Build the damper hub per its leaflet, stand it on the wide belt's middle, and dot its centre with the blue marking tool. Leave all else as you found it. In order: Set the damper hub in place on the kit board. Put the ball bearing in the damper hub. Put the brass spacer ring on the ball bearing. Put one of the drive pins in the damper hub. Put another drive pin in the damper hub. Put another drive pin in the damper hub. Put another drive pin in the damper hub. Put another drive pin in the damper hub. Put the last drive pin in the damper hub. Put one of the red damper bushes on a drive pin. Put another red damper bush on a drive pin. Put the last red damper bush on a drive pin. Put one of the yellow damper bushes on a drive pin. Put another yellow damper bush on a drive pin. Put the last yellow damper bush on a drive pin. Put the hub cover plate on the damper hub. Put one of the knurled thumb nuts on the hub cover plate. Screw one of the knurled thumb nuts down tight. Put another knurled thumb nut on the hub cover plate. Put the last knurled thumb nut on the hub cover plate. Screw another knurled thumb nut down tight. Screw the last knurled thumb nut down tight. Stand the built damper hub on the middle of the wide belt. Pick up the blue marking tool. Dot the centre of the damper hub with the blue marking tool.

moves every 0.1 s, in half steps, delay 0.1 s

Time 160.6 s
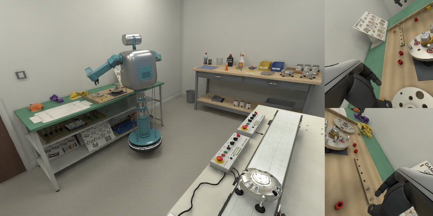C524 R387641876500600500400500509012t515528625i515566626m507543574e482578870 L280641788500600499491499400025t515481625i515425625m506456574e308597703

B486529547
B486529547
B489523538
B494512520
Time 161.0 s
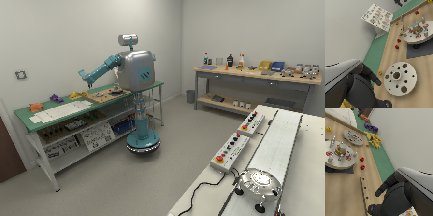C524 R364641856500600500400500495012t515528625i515566626m507543574e461578865 L271641755500600500505500400025t515481625i515425625m506456574e311597677

hold
hold
hold
hold
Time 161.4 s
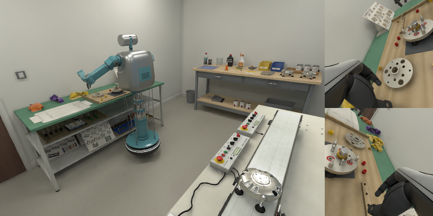C524 R362641854500600500400500493012t515528625i515566626m507543574e456578863 L270641751500600500507500400025t515481625i515425625m506456574e312597670

hold
hold
hold
R499516522500494500500
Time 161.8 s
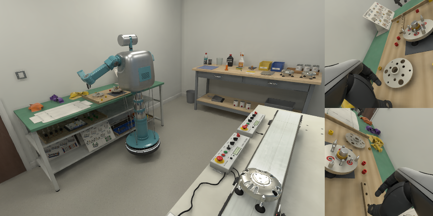C524 R362641854500600500400500493012t515528625i515566626m507543574e456578863 L270641751500600500507500400025t515481625i515425625m506456574e312597670

R501534546500486500500
R501546562500482500500
R502552569500482500500
R501552571500480500500
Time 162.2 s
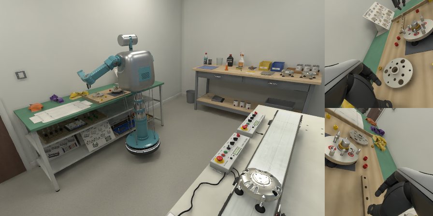C524 R362649864500600500401500484012t515528625i515566626m507543574e454580863 L270641751500600500507500400025t515481625i515425625m506456574e312597670

R502550569502480501500
R500544561502482501500
R500538552503486499500
R500522530503492499500
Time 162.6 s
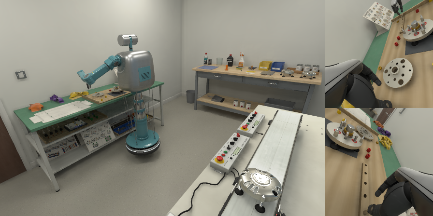C524 R362659877500600499404500470012t515528625i515566626m507543574e447586861 L270641751500600500507500400025t515481625i515425625m506456574e312597670

R502508510
hold
R500500500500500500500
hold
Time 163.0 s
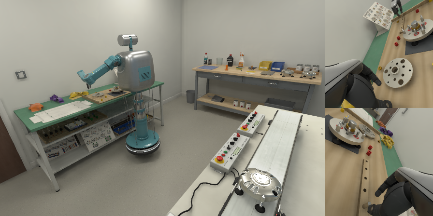C524 R362661880500600500405500468012t515528625i515566626m507543574e443588860 L270641751500600500507500400025t515481625i515425625m506456574e312597670

hold
R500518500
R499536502
R499542502
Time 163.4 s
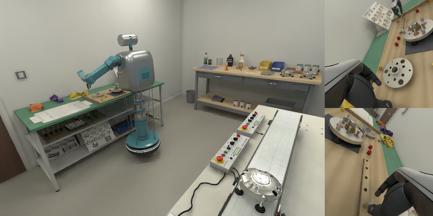C524 R362663880500600500405500468012t515528625i515566626m507543574e443589859 L270641751500600500507500400025t515481625i515425625m506456574e312597670

R499536502
R500522500
hold
hold
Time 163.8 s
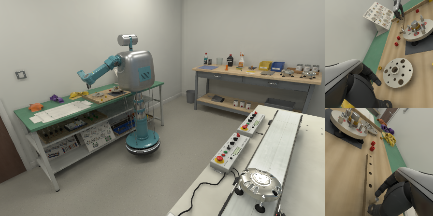C524 R362669880500600500405500468012t515528625i515566626m507543574e439593857 L270641751500600500507500400025t515481625i515425625m506456574e312597670

Rt500504500i500495500
Rt500507500i500493500
Ri500493500
Rt500506500i501493500
Rt500506500i501493500
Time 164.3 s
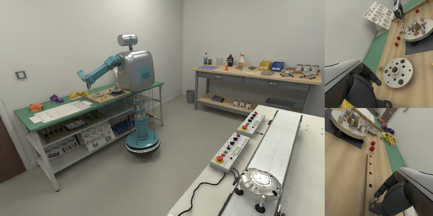C524 R362669880500600500405500468004t515533625i515560626m507543574e439593857 L270641751500600500507500400025t515481625i515425625m506456574e312597670

Rt500506499i501492499
Rt501504499i501494498
Rt501506498i501493497m500500497
hold
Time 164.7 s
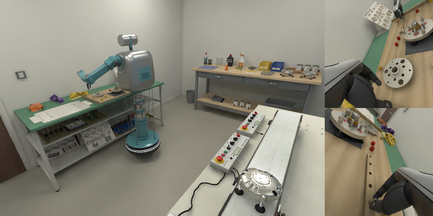C524 R362669880500600500405500468000t515535625i516556627m507543574e439593857 L270641751500600500507500400025t515481625i515425625m506456574e312597670

R500494500m500500497
R500486500m500500497
R500476500
R497470496500498500500m500500497
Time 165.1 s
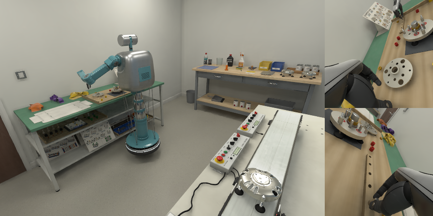C524 R362668880500600500405500468000t515536625i516556626m507543570e440592857 L270641751500600500507500400025t515481625i515425625m506456574e312597670

R489462478500496500500
R477456454500492500500e509472514
R467460430500492500500
R457466414500494500500
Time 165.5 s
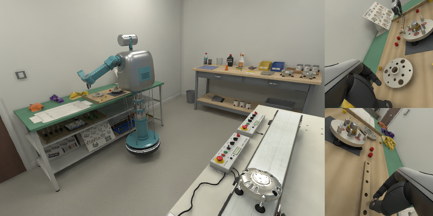C524 R360660875500600500406500465000t515536625i516556626m507544567e442588860 L270641751500600500507500400025t515481625i515425625m506456574e312597670

R454472408500494500500
R452472407500494500500
R453472405498494499500e465486497
R453472405497494501500e459484496
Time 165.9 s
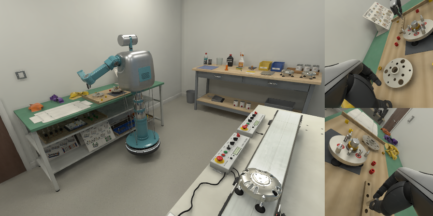C524 R350654856500600501408501461000t515536625i516556626m507544567e439585860 L270641751500600500507500400025t515481625i515425625m506456574e312597670

R455472406499494502500
R455474406500494500500
R452474407500494500500
R452482407500494500500
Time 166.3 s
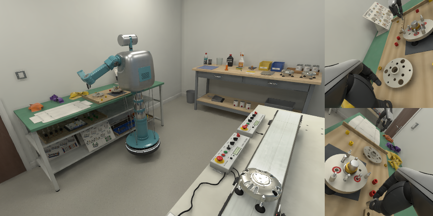C524 R340648836500600500410500457000t515536625i516556626m507544567e430583859 L270641751500600500507500400025t515481625i515425625m506456574e312597670

R454502408500494500500
R458526412500494500500
R467546430e452524463
R477554454499496502500e465526468
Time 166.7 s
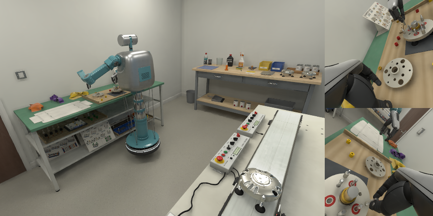C524 R330648816501600501412501453000t515536625i516556626m507544567e417585852 L270641751500600500507500400025t515481625i515425625m506456574e312597670

R490538477
R497514492
hold
hold
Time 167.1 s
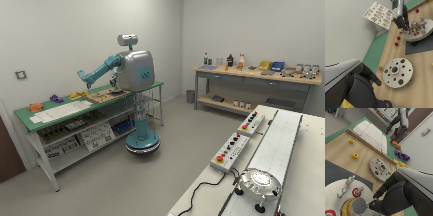C524 R327656810500600500413500451000t515536625i516556626m507544567e412589848 L270641751500600500507500400025t515481625i515425625m506456574e312597670

hold
hold
R499500502
hold
R499500502
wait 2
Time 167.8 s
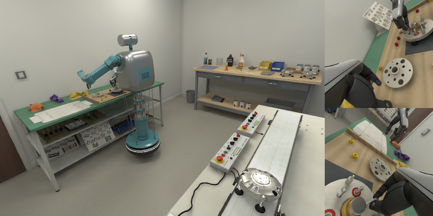C524 R327656810500600500413500452000t515536625i516556626m507544567e412589848 L270641751500600500507500400025t515481625i515425625m506456574e312597670

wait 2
R500502500
R500506500
R500510500
R500512500
R500512500
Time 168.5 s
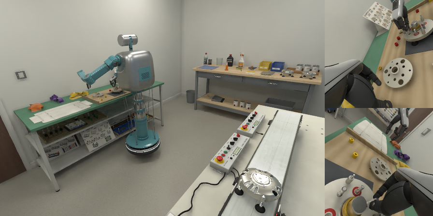C524 R327657810500600500413500452000t515536625i516556626m507544567e412589848 L270641751500600500507500400025t515481625i515425625m506456574e312597670

R500514500
R500514500
R500510500
hold
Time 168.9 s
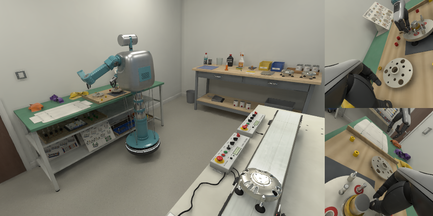C524 R327660810500600500412500452000t515536625i516556626m507544567e412591847 L270641751500600500507500400025t515481625i515425625m506456574e312597670

hold
Rt501505499i501495499m500500499
Rt500502500i500498500
Rt500499500i500501500m500500501
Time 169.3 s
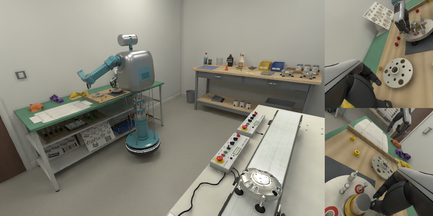C524 R327660810500600500413500452000t515536625i516557626m507544567e412591847 L270641751500600500507500400025t515481625i515425625m506456574e312597670

Rt500498500m500500501
Ri500502499
Rt500498500i500502500
Rt500495500i499506500m500500501
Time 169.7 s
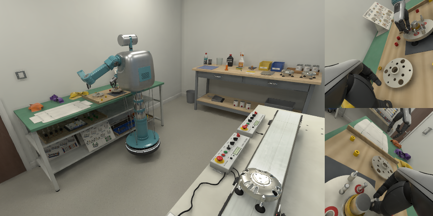C524 R327660810500600500413500452002t515534625i516558626m507544568e412591847 L270641751500600500507500400025t515481625i515425625m506456574e312597670

Ri499506500m500500502
Rt500497499m500500505
hold
hold
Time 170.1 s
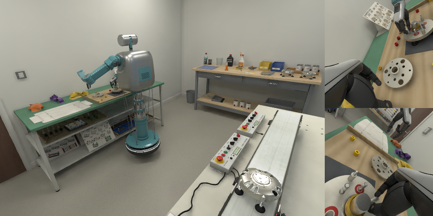C524 R327660810500600500413500452009t515529625i515564626m507544570e412591847 L270641751500600500507500400025t515481625i515425625m506456574e312597670

Rm499500502
R500496500
R503472504501502498500
R507448513501504498500t500498500i500502499
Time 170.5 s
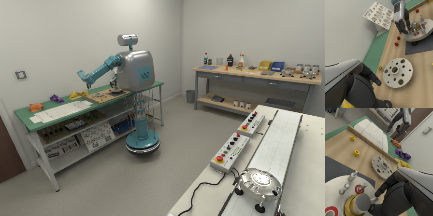C524 R327660810500600500412500452010t515529624i515565626m506543574e412591847 L270641751500600500507500400025t515481625i515425625m506456574e312597670

R524458544500506500500
R541482576500508500500
R549500591500506500500e562486537
R550506594498504499500
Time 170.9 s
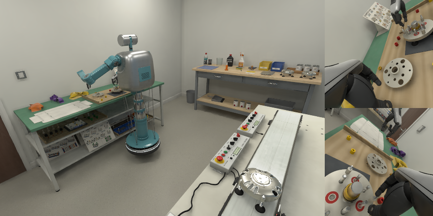C524 R333653822500600501410500456013t515527624i515566625m506544574e419587853 L270641751500600500507500400025t515481625i515425625m506456574e312597670

R550506594498504499500
R551508592500506500500
R552508593500506500500
R552508595500506500500
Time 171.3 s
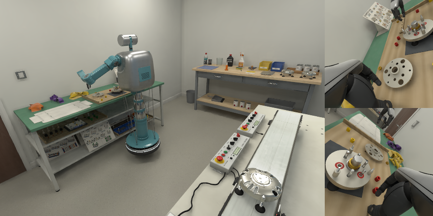C524 R344654842500600500409500459013t515527624i515566625m506544574e432585859 L270641751500600500507500400025t515481625i515425625m506456574e312597670

R550506594e542494511
R551508592501504498500
R550508594501506498500
R550508594500506500500
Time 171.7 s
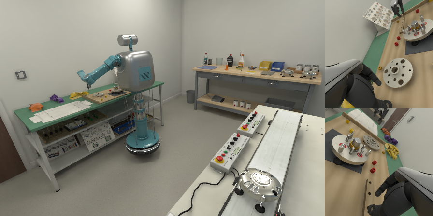C524 R355656862500600500407500462013t515527624i515566625m506544574e442585861 L270641751500600500507500400025t515481625i515425625m506456574e312597670

R552508595500506500500
R552512591
R544520580500506500500
R534524563500506500500
